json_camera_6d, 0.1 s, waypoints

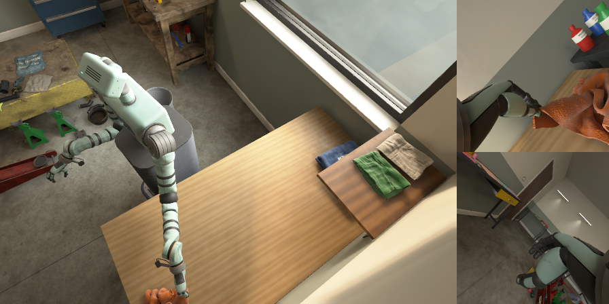R -912 141 1312, -29 68 67, -65 38 -66, 43, tips 13 12 105, 18 67 105, 3 67 105. L -188 598 1027, 12 78 61, -33 -55 77, 0, tips 13 -38 105, 19 -44 106, 2 -40 105. Base. Camera 1342, 3 -48 -88
{"right": {"position": [-0.912, 0.141, 1.312], "rotation": [0.706, 0.629, -0.327, -0.646, 0.381, -0.662], "gripper": 0.043, "thumb": [0.013, 0.012, 0.105], "index": [0.018, 0.067, 0.105], "middle": [0.003, 0.067, 0.105]}, "left": {"position": [-0.188, 0.598, 1.027], "rotation": [-0.936, 0.297, -0.190, -0.330, -0.549, 0.768], "gripper": 0.000, "thumb": [0.013, -0.038, 0.105], "index": [0.019, -0.044, 0.106], "middle": [0.002, -0.040, 0.105]}, "base": [0.000, 0.000, 0.000]}

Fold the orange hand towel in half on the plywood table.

{"right": {"position": [-0.911, 0.141, 1.312], "rotation": [0.703, 0.631, -0.328, -0.647, 0.377, -0.662], "gripper": 0.044, "thumb": [0.013, 0.011, 0.105], "index": [0.018, 0.067, 0.105], "middle": [0.004, 0.067, 0.105]}, "left": {"position": [-0.192, 0.570, 1.001], "rotation": [-0.941, 0.284, -0.185, -0.311, -0.508, 0.803], "gripper": 0.000, "thumb": [0.017, -0.068, 0.090], "index": [0.015, -0.024, 0.096], "middle": [0.004, -0.033, 0.100]}, "base": [0.001, 0.000, 0.000]}
